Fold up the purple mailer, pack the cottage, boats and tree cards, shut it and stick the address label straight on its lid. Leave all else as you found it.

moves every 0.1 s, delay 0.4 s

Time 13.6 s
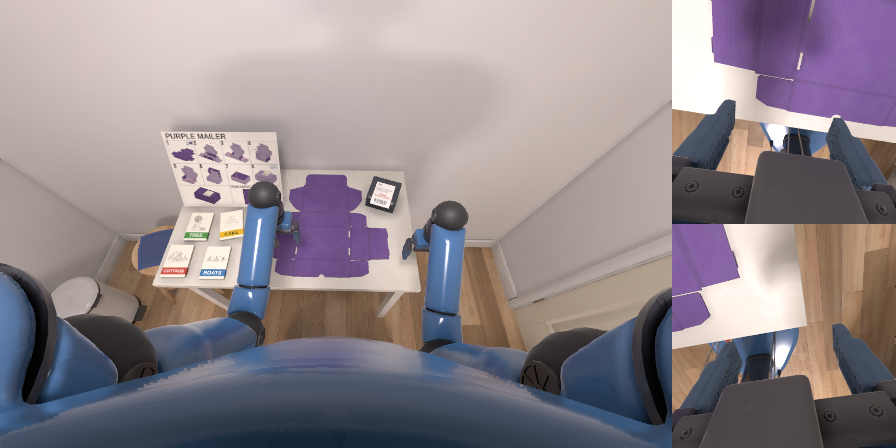C560 R564688328500600500600500497094e554654253 L454688342500600500600500498094e447652266

hold
B503503500
B510511501
B519520502
B525527502
B526528502
B523525502
B515517501
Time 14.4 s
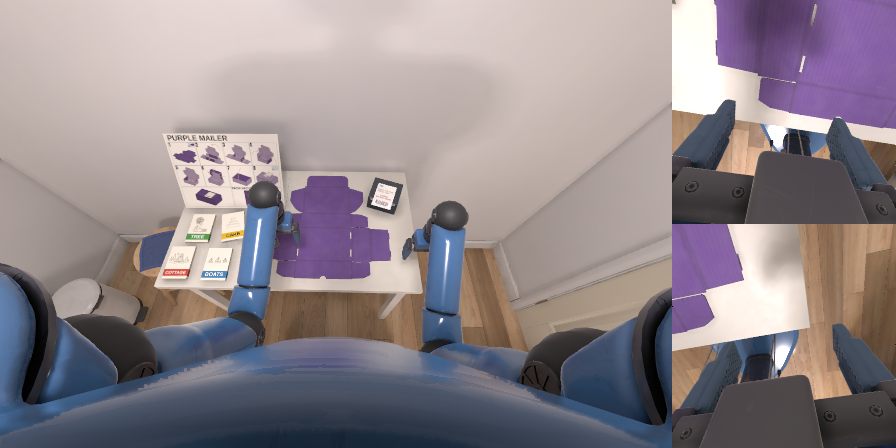C560 R564688329500600500600501497094e553654253 L453687343499600501600501498094e446652267

B506506500
hold
hold
hold
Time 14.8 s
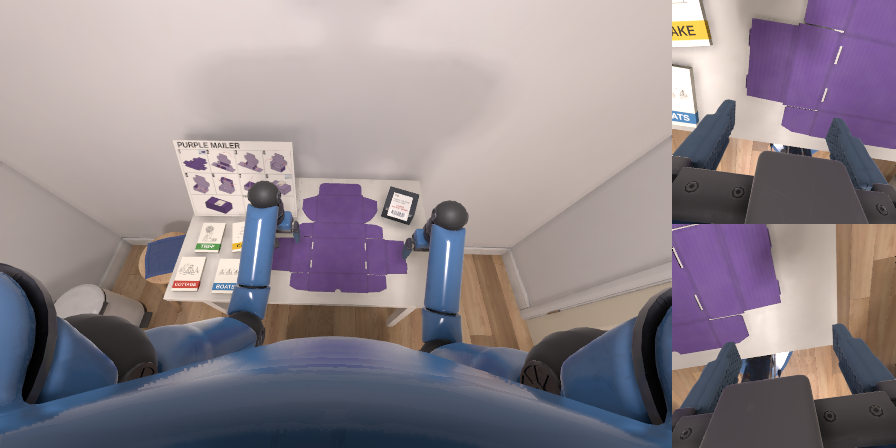C561 R565688327501600499600499498094e557654249 L455688341501600499600499498094e450652263

R498500502
hold
hold
hold
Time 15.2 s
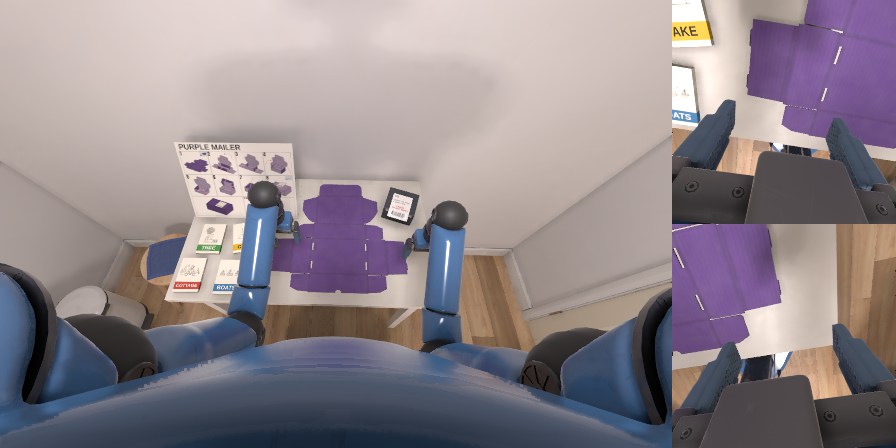C560 R564688329500600500600500497094e552654254 L453687343500600500600500498094e445652268

hold
hold
R504517508500500500460 L488516501500500500460
R505535519500500500460 L474534504500500500460
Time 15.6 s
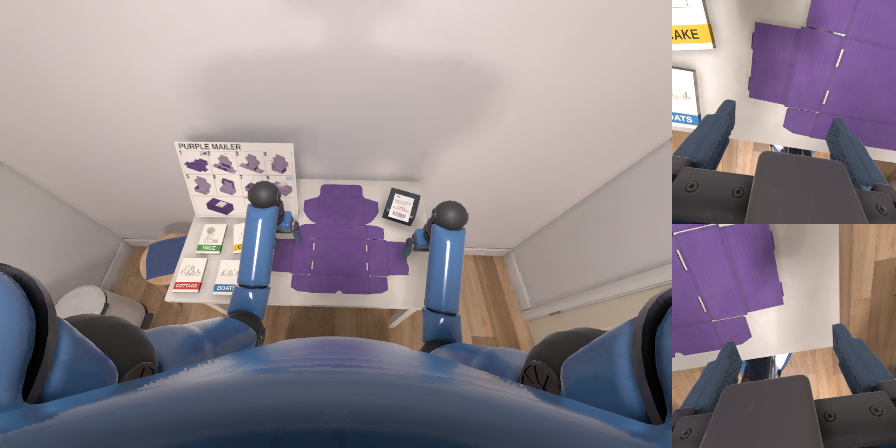C560 R565688327500600500600500497094e555654252 L455688342500600500600500498094e448652265

R505540522500500500460 L470541505500500500460
R506539522 L471539505
R507539520 L473538503501500500460
R507539516501500500460 L477538502501500501460
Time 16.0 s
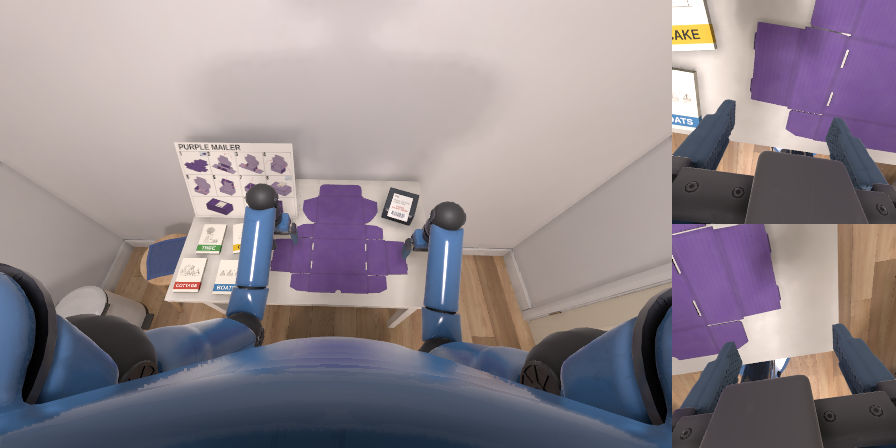C560 R565693331500600500600500497094e553654254 L450693343500600500600500498094e445652267

R505541511501500500460 L484541502500500501460
R502542506501500500460 L491543501500500500460
R501532503501500500463 L496532501501500500472
R500518501 L499517500
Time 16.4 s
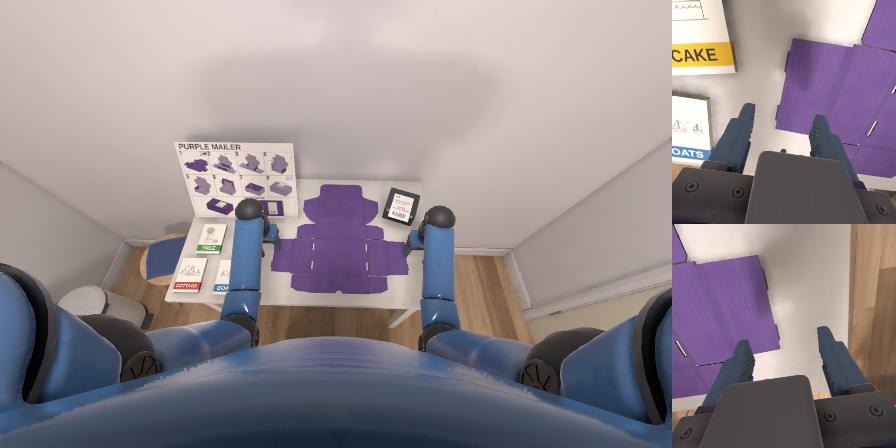C560 R568711339500600499600500498059e555653260 L438711344500600500600500498050e444652264

R500507500 L500506500
hold
hold
R496503499 L504502499
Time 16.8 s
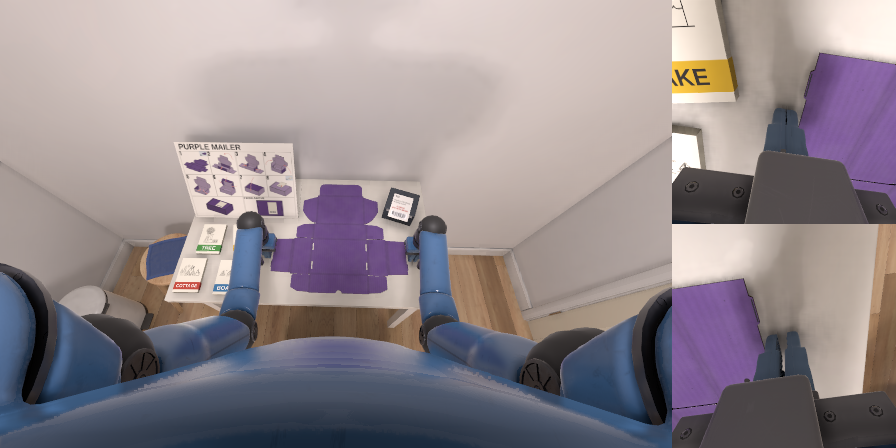C560 R569727342500600500600500498003e556652264 L434727345500600500600500498000e442652267

R492501498 L507501499
R490501498 L507500499
R493500499 L505500499
R495498500
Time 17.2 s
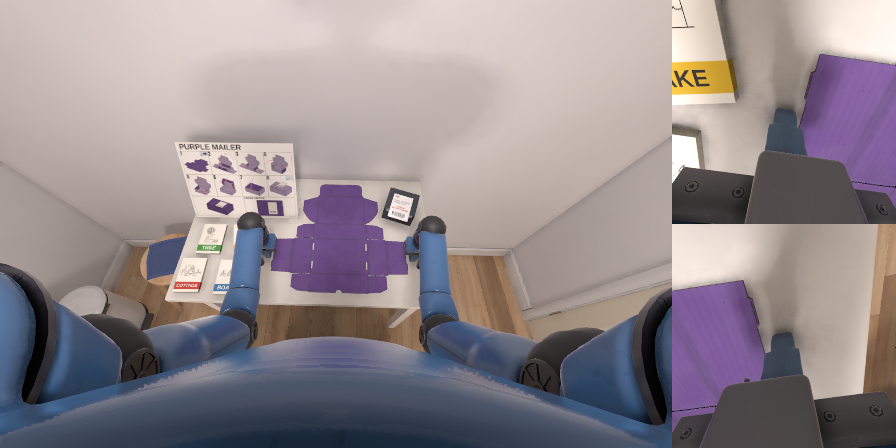C560 R569727343500600500600500497000e556652266 L434727346500600501600500498000e442652268

R497496500
R498493500500500501500 L501500500
R497492500500500502500
R496491500500500504500
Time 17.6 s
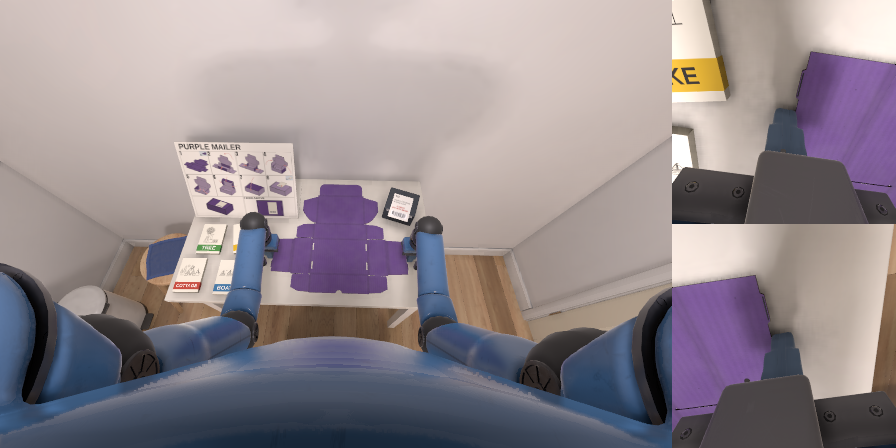C560 R567726342500600500600500498000e555652264 L436726345500600500600500498000e443652267

R495489500500500505500
R493488500500500505500
R490487500500500505500
R488486500500500506500
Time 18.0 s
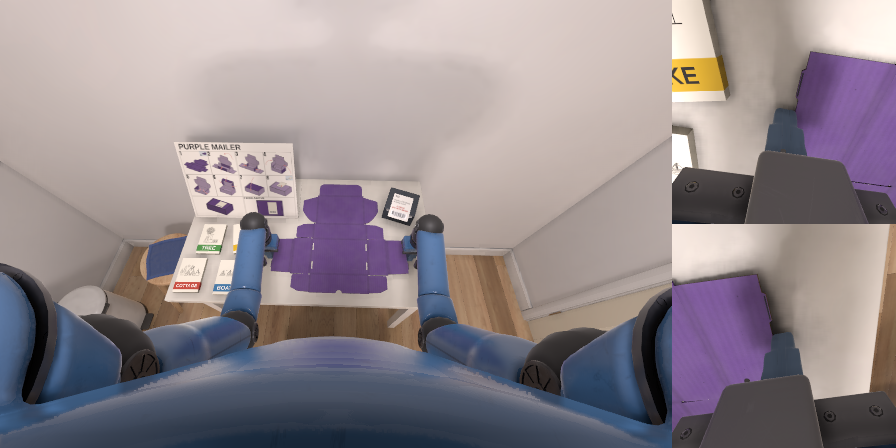C560 R566724342498600500600502497000e555652264 L436726345499600500600501498000e443652267

R486486500500500506500
R484487500500500506500
R482490500500500505500
R479498500
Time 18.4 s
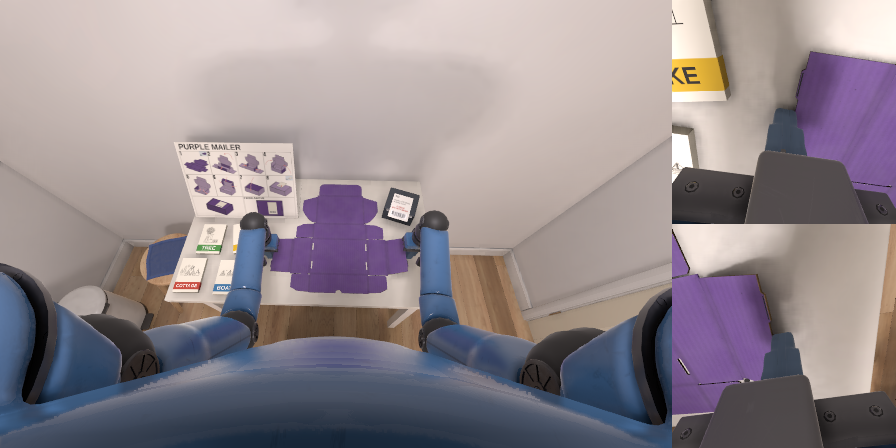C560 R564718342492600500600508497000e555652263 L436726345499600500600501498000e443652267

R476506500500500502500
R474509501
R474510501
R480509500
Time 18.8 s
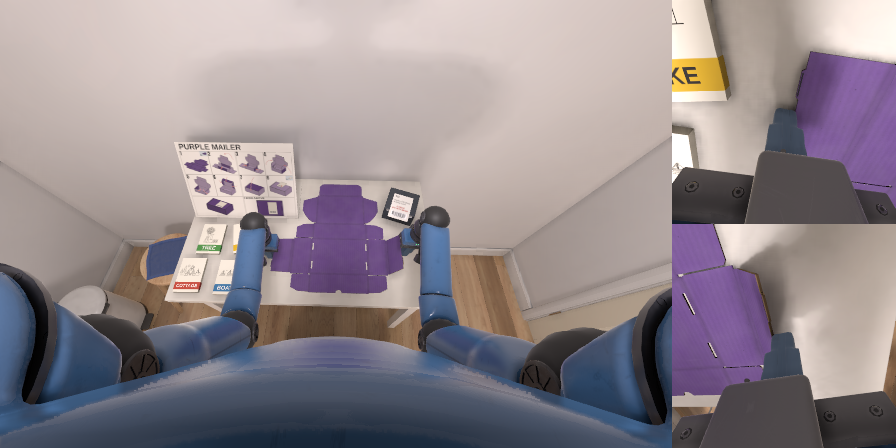C560 R557713342485599500599515497000e555652263 L436726345499600500600501498000e443652267

R491507500
R512501499500500498500
R531493499500500496500
R535480499500500495500
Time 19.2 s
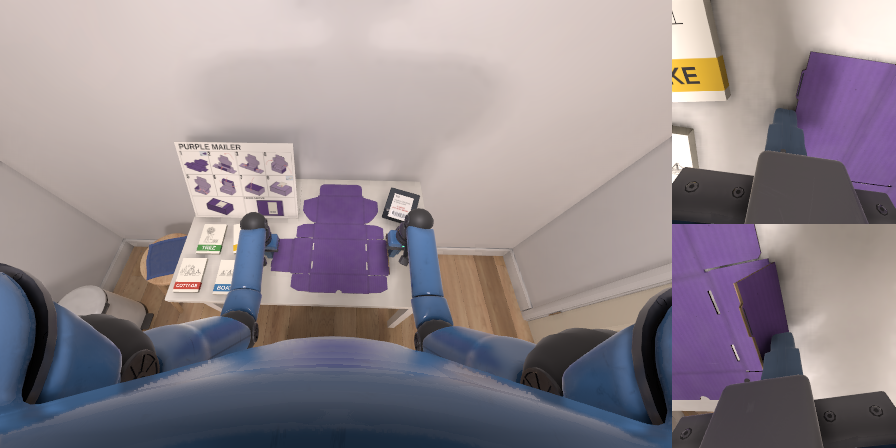C560 R547717342484599500599516497000e553652262 L436726345500600500600500498000e443652267

R526471500500500494500
R495478501500500494500
R465493501500500495500
R456513501499500495500
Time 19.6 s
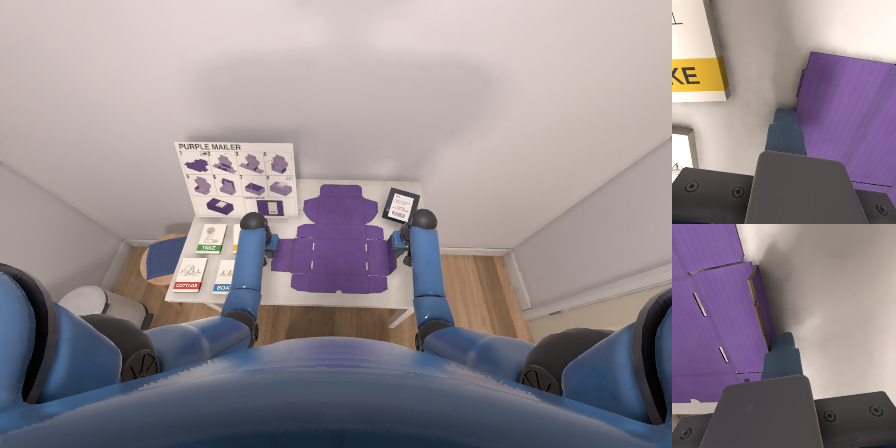C560 R554715342488599500599512497000e554652262 L436726345500600500600500498000e443652267

R461528501499500495500
R476534501
R490535500
R498528500
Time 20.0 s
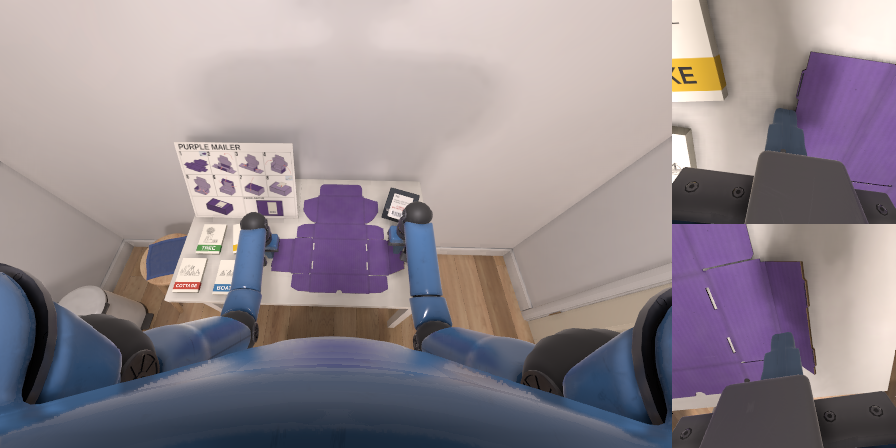C560 R548709342497600500600503497000e552652262 L436726345500600500600500498000e443652267

R500518500
R500508500 L501500500
L502500500
L502498501
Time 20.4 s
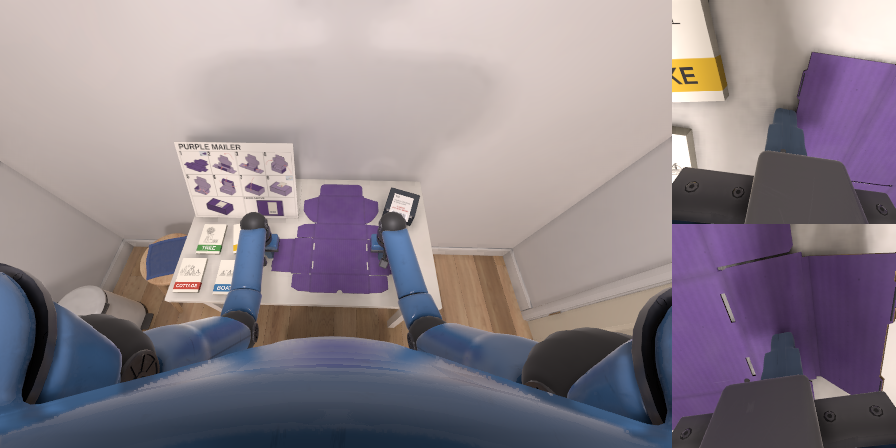C560 R539724342500600499600500497000e550652264 L437726345500600500600500498000e443652267

L503495501
L503494501500500499500
L504493500500501498500
L505491500500501496500
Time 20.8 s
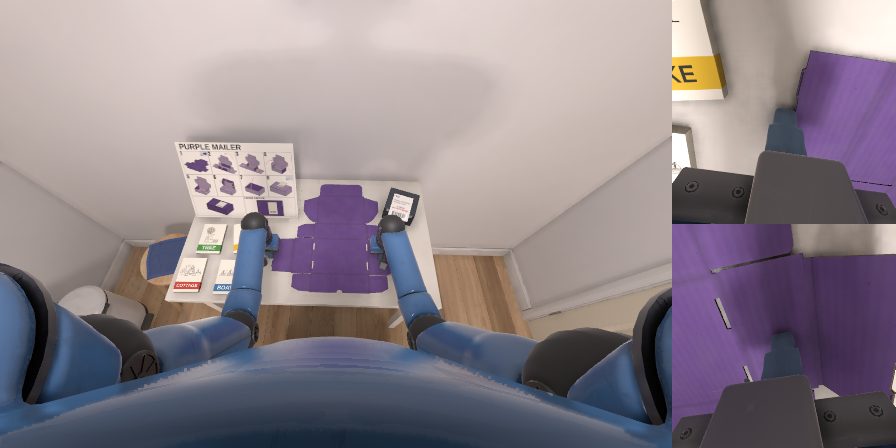C560 R539726343500600500600500497000e550652266 L437726346500600501600500498000e443652267

L506490500499500495500
L508489500499500495500
L510487500500500494500
L512487500500500494500
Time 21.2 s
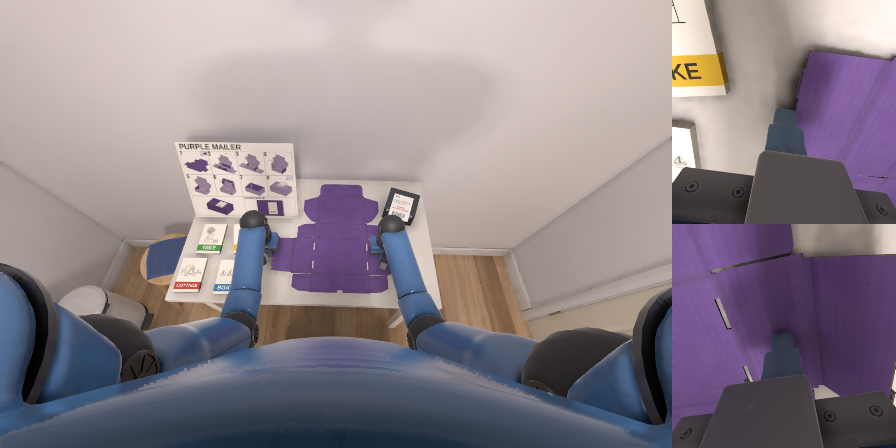C560 R540726343500600500600500497000e550652265 L437723345501600501600499497000e443652267

L514487500500500494500
L517488500499500494500
L519490500499501495500
L522498500
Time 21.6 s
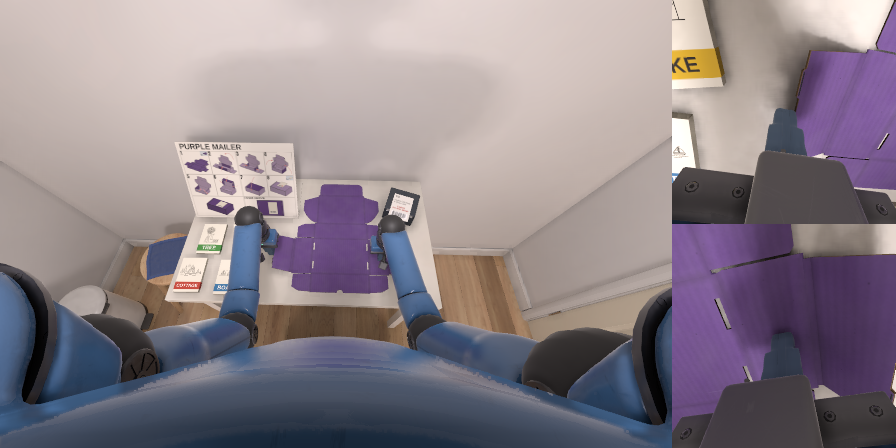C560 R540726343501600500600499497000e550652265 L440718345508600500600492498000e443652266

L525507500500500498500
L527513500
L526511500
L520509500
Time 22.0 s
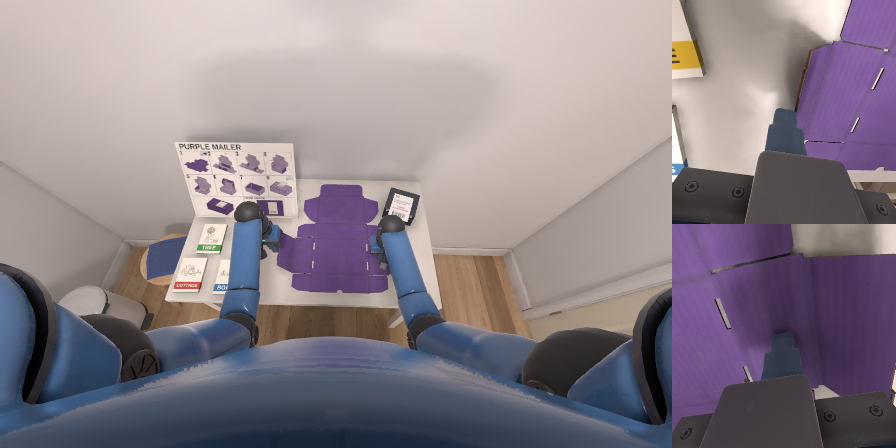C560 R540726343500600500600500497000e550652266 L446712345514599500599486497000e443652266

L510508500
L488502501500500502500
L469493501500500504500
L465480502500500505500
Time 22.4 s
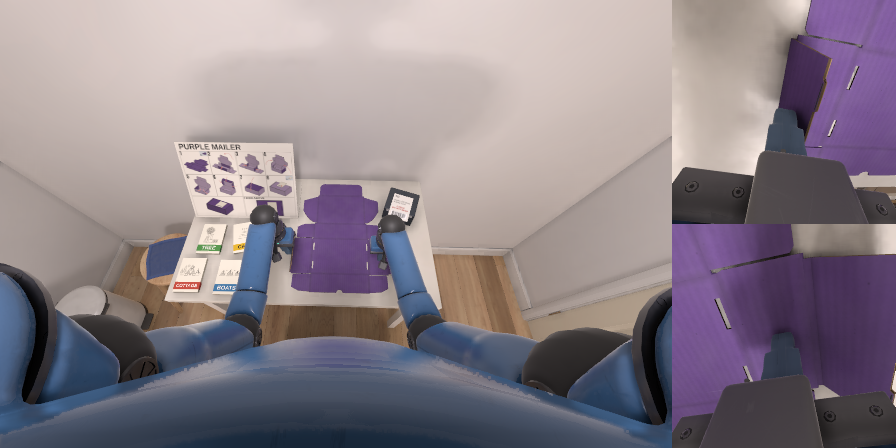C560 R539726343500600500600500497000e550652265 L457716345515599500599485497000e445652265

L472472502500500506500
L484480501
hold
hold
